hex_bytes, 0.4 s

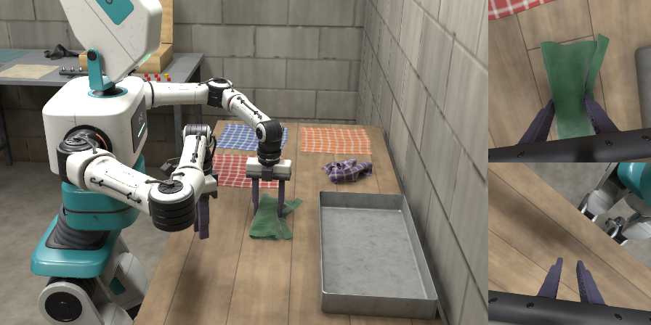R -111 773 1298, 1 100 0, -41 0 91, 30. L 72 853 1542, 0 100 0, 99 0 -17, 61. Base. Camera 876, 0 41 91, 100 0 0

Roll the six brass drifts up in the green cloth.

800800800800800800C3E8097FF85780080080086B800800800
